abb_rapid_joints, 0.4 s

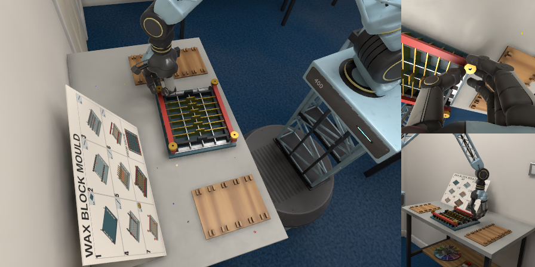R joints 17 40 -19 109 23 35 31, 594 -330 865, 0 1 -100, 14 -99 -1, 15, tips 0 -16 174, 30 4 174, 0 23 178, -30 8 175. Torso joints 505. Camera 836 242 1610, -32 -40 -86, -88 46 11
MoveAbsJ [16.7,40.3,-19.5,108.9,22.5,34.9,31.3], vmax, fine, tool0;
g_MoveTo 15.5;
Set_thumb [0.0,-16.1,174.3];
Set_index [30.3,4.5,173.6];
Set_middle [0.0,22.7,177.6];
Set_ring [-30.3,8.3,174.8];
Set_torso [505.3];

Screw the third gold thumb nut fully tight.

MoveAbsJ [16.8,40.5,-19.9,108.5,22.9,35.1,32.4], vmax, fine, tool0;
g_MoveTo 0.0;
Set_thumb [0.0,-7.1,170.5];
Set_index [30.3,10.6,176.2];
Set_middle [0.0,15.4,175.4];
Set_ring [-30.3,9.3,174.8];
